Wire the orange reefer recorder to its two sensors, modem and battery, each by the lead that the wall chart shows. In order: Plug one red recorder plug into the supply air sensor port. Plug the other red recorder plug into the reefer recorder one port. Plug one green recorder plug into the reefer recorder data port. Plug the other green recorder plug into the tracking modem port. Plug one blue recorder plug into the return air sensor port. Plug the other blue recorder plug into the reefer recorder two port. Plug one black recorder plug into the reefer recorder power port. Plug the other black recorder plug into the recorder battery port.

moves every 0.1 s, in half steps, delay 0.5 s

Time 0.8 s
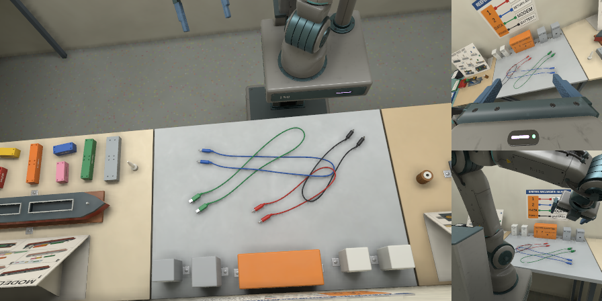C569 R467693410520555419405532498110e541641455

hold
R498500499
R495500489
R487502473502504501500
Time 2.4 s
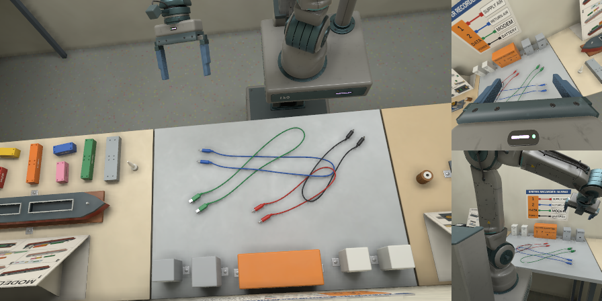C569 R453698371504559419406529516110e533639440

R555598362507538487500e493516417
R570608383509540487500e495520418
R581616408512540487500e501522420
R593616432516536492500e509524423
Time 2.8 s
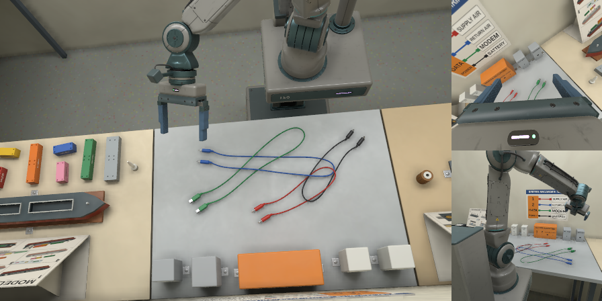C569 R451710334490560421413533536110e527639424

R596612456520532497500e514526429
R597604478523528499500
R593590493524522505500
R590578508526514509500
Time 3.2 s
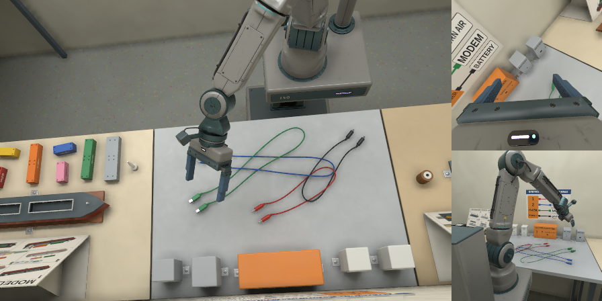C569 R463731307475566429429538560110e526643406

R583564515525508510500
R571550521523504512500e518518468
R558538522521500512500
R546528521517500510500
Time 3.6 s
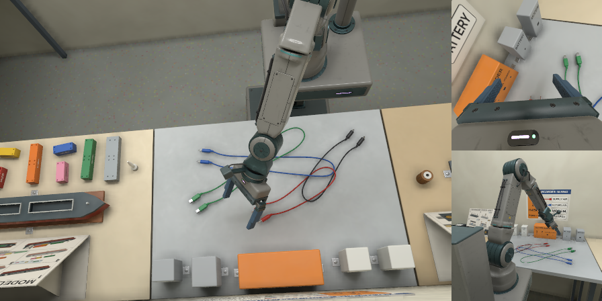C569 R483753299463576447446529579110e528648390

R537520517514500508500
R522512511509500504500
R511506505
hold
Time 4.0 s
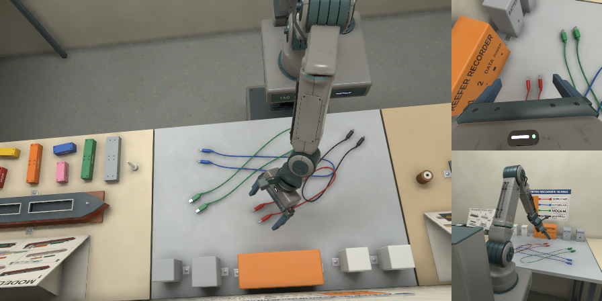C569 R499766302454580462449510585110e534652382

hold
hold
R495506497500500500460
R492514494502500501460
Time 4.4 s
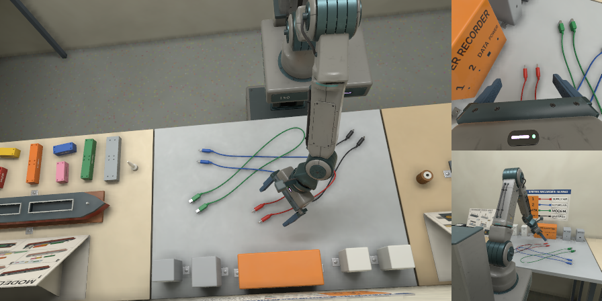C569 R506770305450581469448500586110e537654378

R487522491502498501460
R488524489500498500460
R488526489500500500460
R487526488500500500500
R487526488
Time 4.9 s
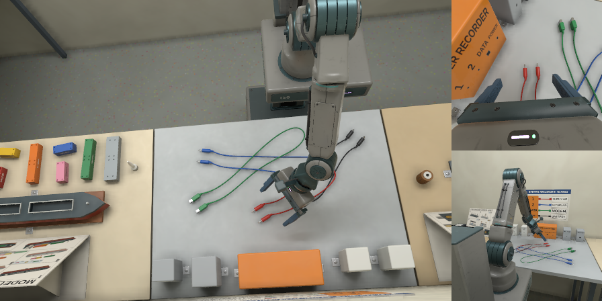C569 R506771305450581469448500586092e537655378

R488526489
R490526490500498500500
R489526492
R491522496
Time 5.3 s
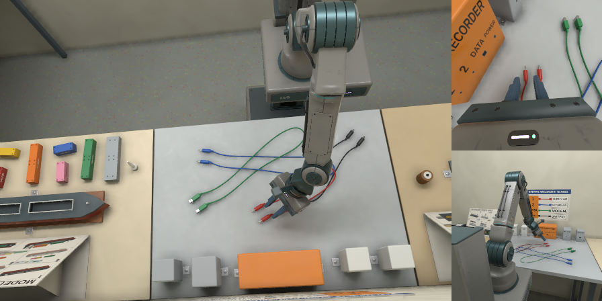C569 R503776303450581470448499585028e536658373

R495516497
hold
hold
hold
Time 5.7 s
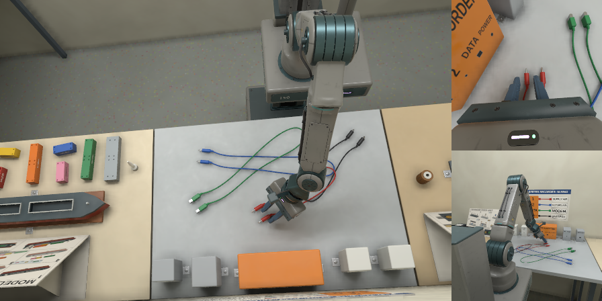C569 R501781300450581469447499585028e536662369

R500502500
R500504500
R500506500
R500506500
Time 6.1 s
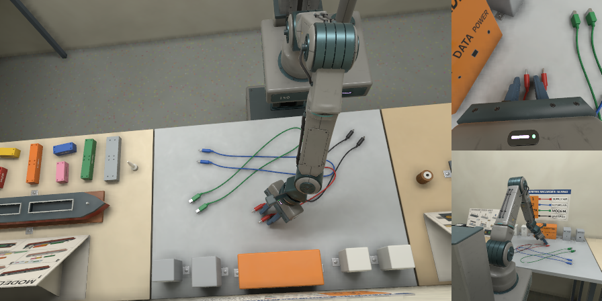C569 R500784300450581469447499585028e536664366

R500506500
R500506500
R499506502
R499506502
R500506500
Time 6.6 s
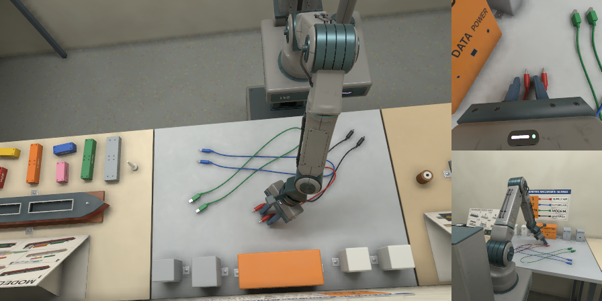C569 R500785300450581469447499585028e536665365

R500500500
hold
hold
hold
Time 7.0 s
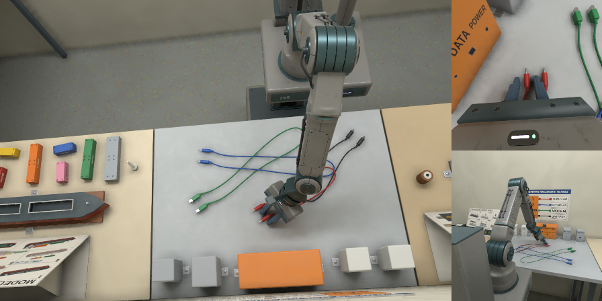C569 R500786300450581469447500585028e537665365

hold
hold
R500500500500500500472
hold
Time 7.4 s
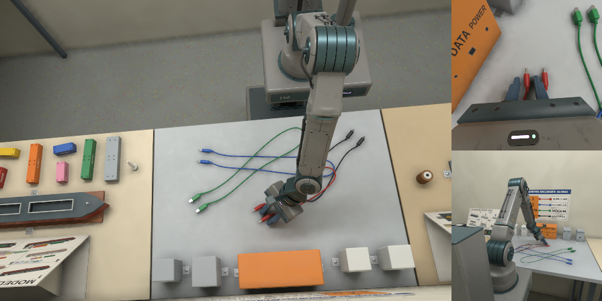C569 R500786300450581469447500585028e537665365

hold
hold
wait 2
R500494500
R500476500500498500500
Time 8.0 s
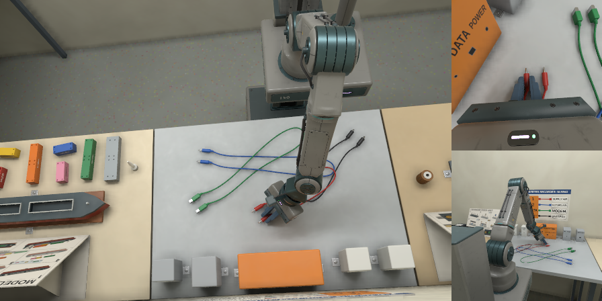C569 R500786300450581469447499585011e537665365

R508458499500494500500
R530444497501482498500
R552444493500470500500
R566460491500464500500
R573480488500464500500
R573490488500464500500
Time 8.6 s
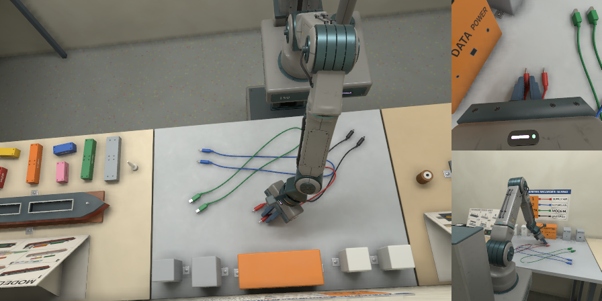C569 R500784299450581469446499584011e536664366

R576494490501462498500
R577496492500462497500
R580500491498462499500
R580502491500464500500
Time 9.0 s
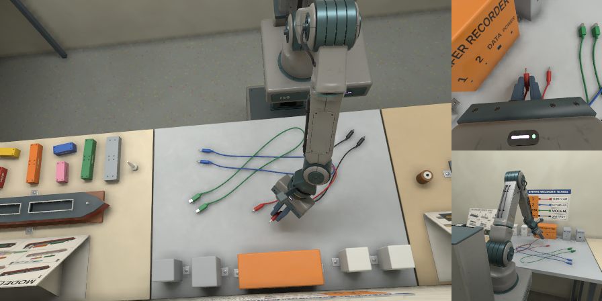C569 R509774299457581460432499573011e537657375

R580500491500464500500
R577500492500462500500
R577502492501462498500
R577504492501462498500
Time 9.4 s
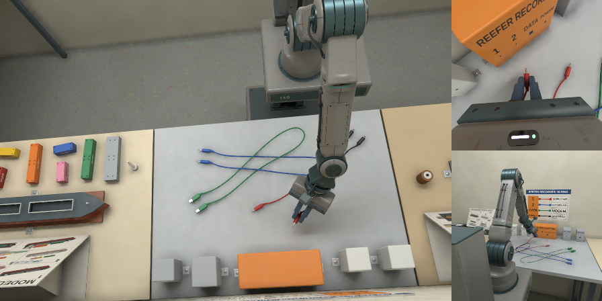C569 R525772296469581450415500552011e540655378

R574506486498464499500
R554510477498470499500
R532514469500478500500
R515516472501484498500
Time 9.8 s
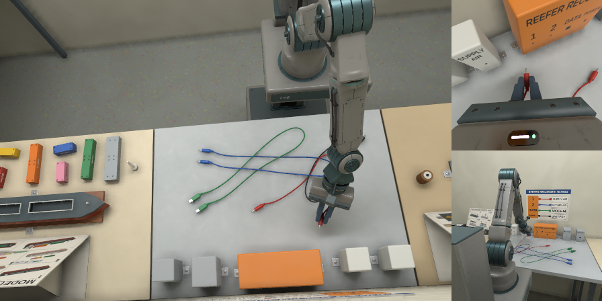C569 R542773295483581444404499528011e543654379

R506510477498490499500
R499504487498496499500
hold
hold
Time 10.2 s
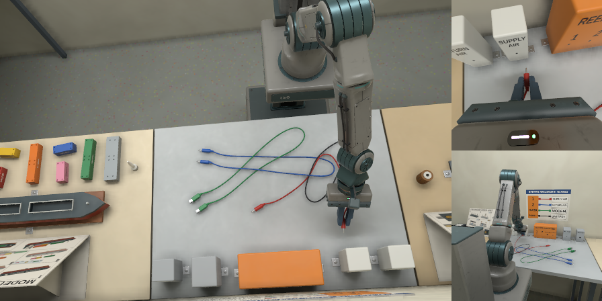C569 R556774292498581441400499503011e543656376

hold
R498500499
R501500496
R503500492
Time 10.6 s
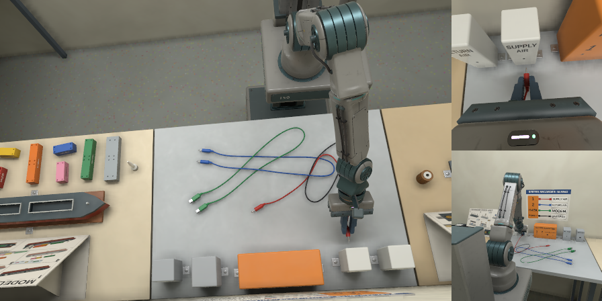C569 R558777287503581441400500495011e540659372

R503500490
R503500490
R501500491500502500500
R501500491
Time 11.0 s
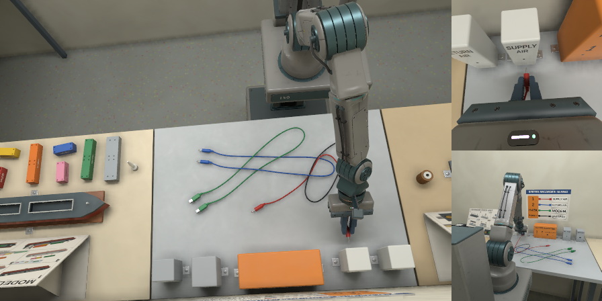C569 R558777287503581441400500495011e540659372

R503500490
R503500490
R501500491
R500498490
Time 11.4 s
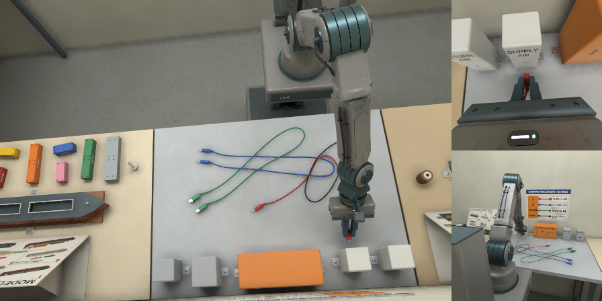C569 R559777285503581441400500495011e542660371

R500498490
R501500488
R501500488
R501500488
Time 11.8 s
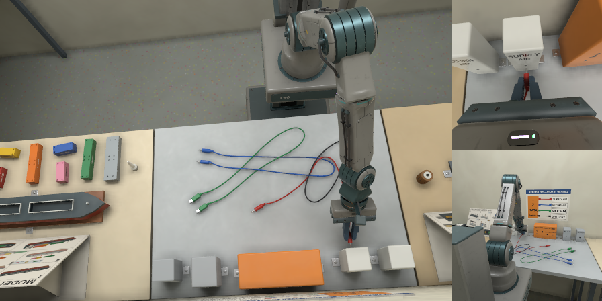C569 R559777283502581441400500496011e544661370

R499500487
R500502486
R500502486497500500500
R500502483
